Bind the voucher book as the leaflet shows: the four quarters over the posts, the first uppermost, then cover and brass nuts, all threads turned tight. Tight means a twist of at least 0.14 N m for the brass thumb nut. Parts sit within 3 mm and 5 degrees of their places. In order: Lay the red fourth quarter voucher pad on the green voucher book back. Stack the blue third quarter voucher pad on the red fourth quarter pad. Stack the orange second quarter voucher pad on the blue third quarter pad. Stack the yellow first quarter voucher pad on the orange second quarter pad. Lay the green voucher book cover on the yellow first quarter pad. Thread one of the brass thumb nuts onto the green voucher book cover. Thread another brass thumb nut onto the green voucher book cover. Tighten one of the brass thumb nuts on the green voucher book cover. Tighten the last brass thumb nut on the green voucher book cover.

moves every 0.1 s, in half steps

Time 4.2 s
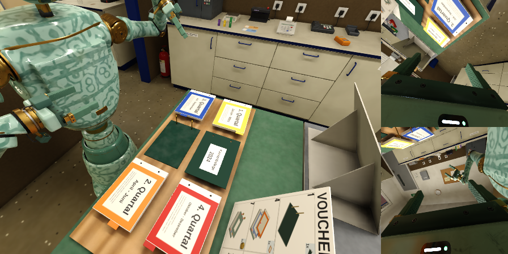C545 R420575361558507581419497558110e333618318 L494568468556573462508541591110e452580537

hold
R500498500
R501494502504500500500
R502486504511498500500e502500499
R502476504515498500500e500496496
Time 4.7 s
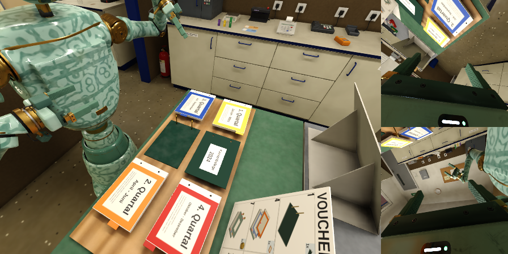C545 R421574361558504582419495558110e334618318 L494568468556573462508541591110e452580537

R502466504522498499500e503496497 L498498501
R503456503530496500500e504498498
R506448499538496501500e505498498
R508442494545496502500e507500497
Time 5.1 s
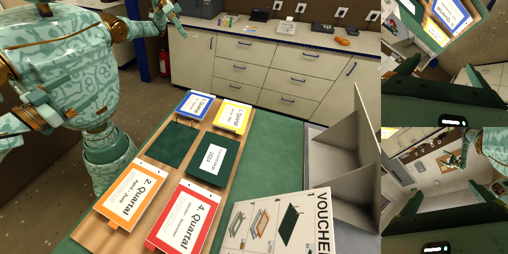C545 R422565362556487582417483553110e335617317 L493568468556573462508541591110e452580537

R512436488551496506500e507500497
R516432478557496510500e509498496
R522434466565496513500e507498497
R529438452572496519500e509498496
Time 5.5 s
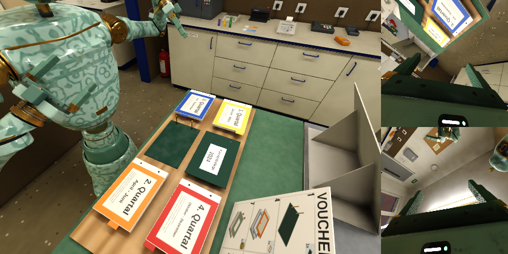C545 R425551357555459572418457538110e337617316 L493568468556573462508541591110e452580537

R539446439575496526500e512496497
R549462428577496532500e509496496
R558478418582496538500e507494495
R563498409585494546500e502490490
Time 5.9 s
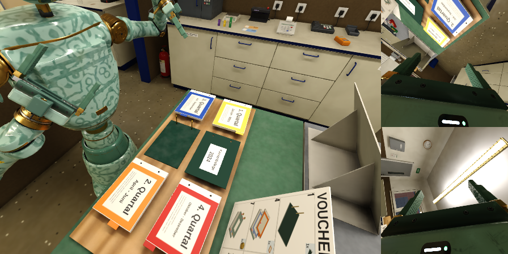C545 R436542342565438544431428502110e339615314 L493568468556573462508541591110e452580537

R562518403588494551500e496486486
R558538403587496554500e491482484
R554558404587496558500e486478484
R545576413587498560500e484474483
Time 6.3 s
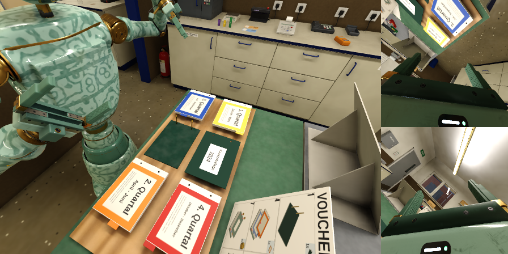C545 R448549321586451511463423448110e337611311 L494568468556573462508541591110e452580537

R536594428586498563500e484474483
R525608443585500563500
R510614458580504563500
R494614472576506563500e485474485
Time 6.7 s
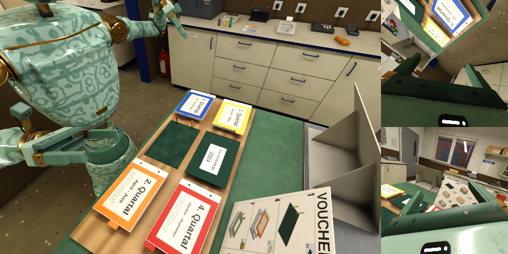C545 R454572308600495492491460409110e334605307 L494568468556573462508541591110e452580537

R478608485568506560500e485474487
R464600494562508558500e483472486
R452590501557510556500e483470486
R443578505552510554500e484470488
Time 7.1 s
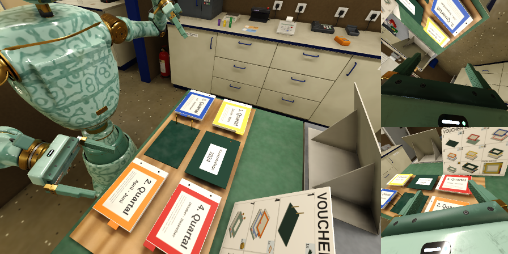C545 R447594307592539495493505400110e330600305 L494568468556573462508541591110e452580537

R439564509547510552500e484470488
R439552511538510547500e486470489
R440542513532510543500e490474491
R445532513527508536500e490480493
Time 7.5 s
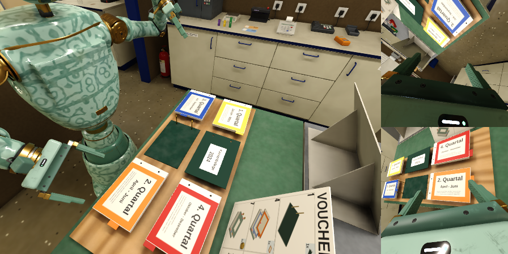C545 R434606309573568505478530407110e326594303 L494568468556573462508541591110e452580537

R450524511522506530500e491482495
R458518510518506525500e494486496
R466512508511504521500e496486495
R476506506509502516500e498490496
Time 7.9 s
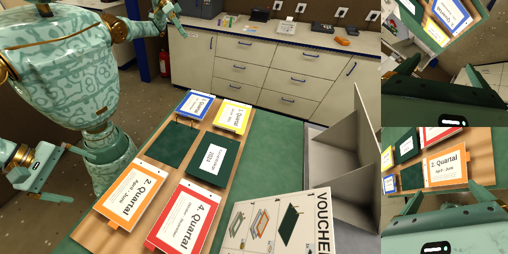C545 R425610311560579512468537413110e324591302 L493568468556573462508541591110e452580537

R486504504e499494498
R494500501502500504500e502498499
hold
hold
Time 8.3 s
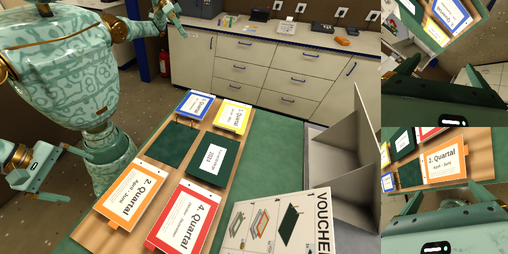C545 R423611312556582514466538414110e324590302 L494568468556573462508541591110e452580537

hold
L500508491491492508460
L502518484480482520460
L503524477474476526460
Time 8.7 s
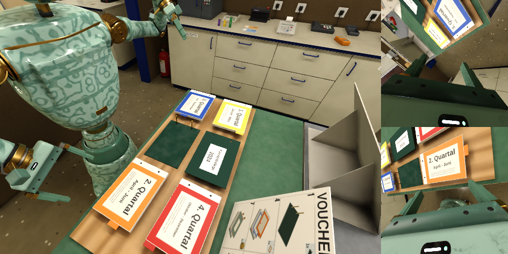C545 R423611312556581514466538414110e324590302 L494570466554574460499547588070e452580537

L504526474471472528480
R500500500 L503528472470470531500
L502530471470466535500
L503532468469462540500
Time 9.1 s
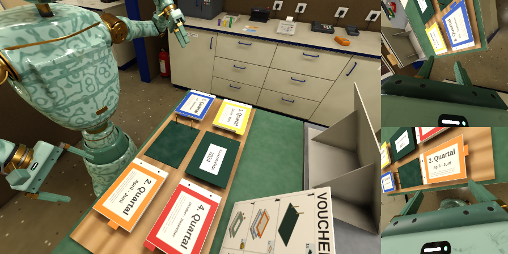C545 R423611312556582514466538414110e324590302 L495576460545577455467561572050e452579537

L504534465467460540500
L504536463468458542500
L504538463469456544500
L504538463470454546500
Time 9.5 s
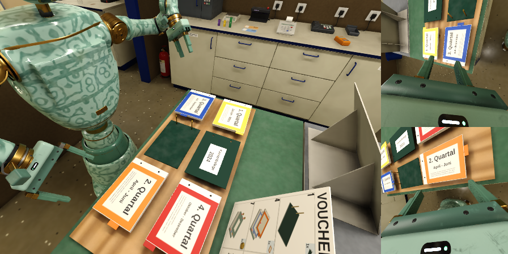C545 R423611312556582514466538414110e324590302 L495585452535579450429557541050e453577538

L505538463473454547500
L505540461475452548500
L505538463477452547500
L505538463479452546500
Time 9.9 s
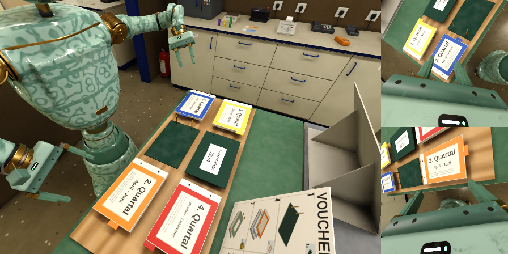C545 R423611312556582514466538414110e324590302 L497593444525580446405530501050e456570537

L506536464482454545500
L504536465484454544500
L504534465486456543500
L505532467487456541500
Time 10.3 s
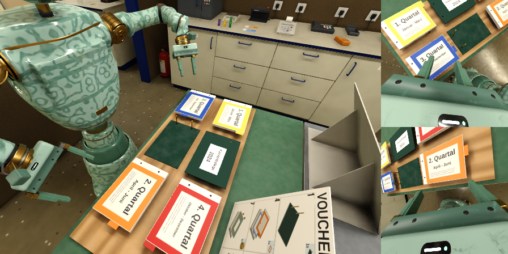C545 R423611312556582514466538414110e324590302 L498601436516581444406496467050e461558533

L504530470490458537500
L505528472492462532500
L504526474493468529500
L503524477494470527500
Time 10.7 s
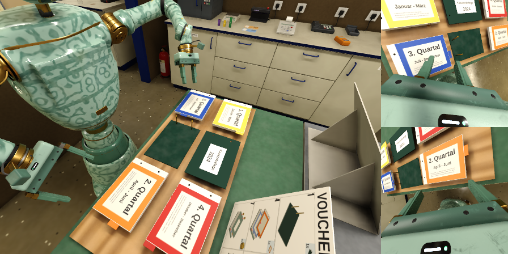C545 R423611312556582514466538414110e324590302 L499608430512581443423471443050e466548527

L503518481494474522500
L500508491497486512500
L498502496
hold
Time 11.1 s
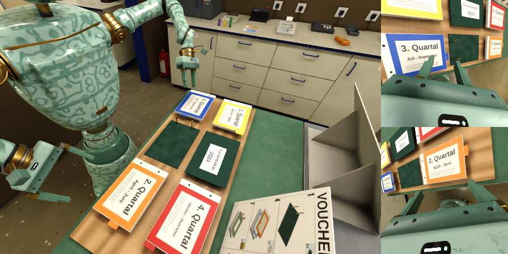C545 R423611312556581514466538414110e324590302 L499611427510581443435462434050e469545523

hold
hold
hold
L499498503
hold
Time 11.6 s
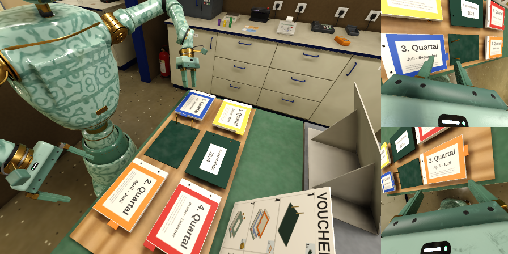C545 R423611312556581514466538414110e324590302 L499610427510581443435462435050e469545523

L498498501
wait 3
L501500502
L504498509502498499500
L510496522502494499500
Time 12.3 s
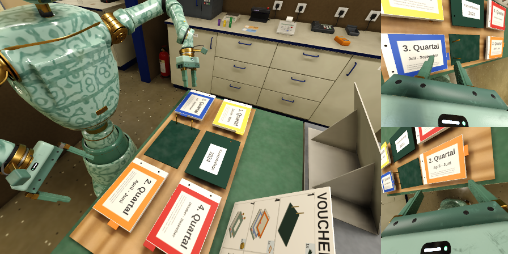C545 R423611312556581514466538414110e324590302 L500610429511582444435463434050e468545524

L514494533502490499500
L517494543502488499500
L515496550503488501500
L513500549501488502500e469554533
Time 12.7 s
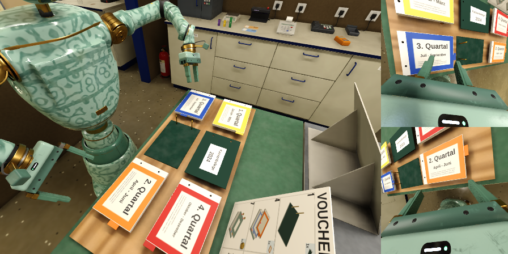C545 R423611312556581514466538414110e324590302 L503609438515582445441463428050e463553531

L509504542501488502500e477564527
L501508528500492504500e479572518
L497512512500496504500e489582505
L493512494499500503500e500586489
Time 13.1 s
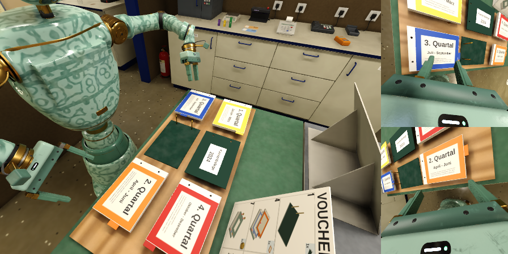C545 R423611312556581514466538414110e324591302 L504611442516582445445461426050e459569535

L490508476499506503500e509582476
L485504465498510501500e517572464
L486500458499510498500e520566461
L488496457499510498500e521554458
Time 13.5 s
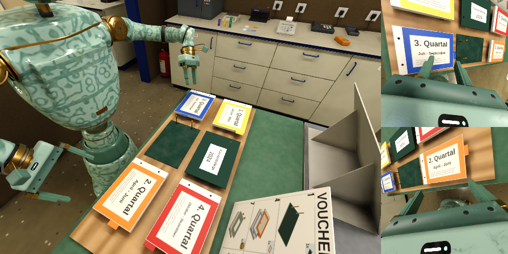C545 R423611312556582514466538414110e324590302 L501612434512582444440461431050e462585528

L489494461499512498500e520540461
L491492469500510496500e518526466
L495494478
L498496490499502498500
